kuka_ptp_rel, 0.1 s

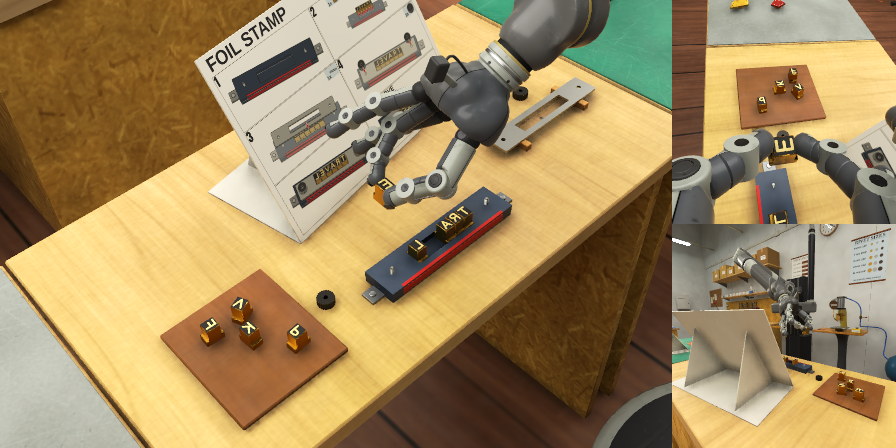R joints 16 61 62 125 21 -18 7, 454 466 195, 18 77 -61, 98 -17 7, 15, tips 0 -21 176, 30 95 176, 0 18 177, -30 95 176. Torso joints 912. Camera -109 920 882, 58 -38 -72, -61 -79 -7

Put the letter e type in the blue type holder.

PTP_REL {A1 1.70, A2 0.59, A3 0.01, A4 0.89, A5 -1.07, A6 0.16, A7 -0.48}
GRIP(0.1)
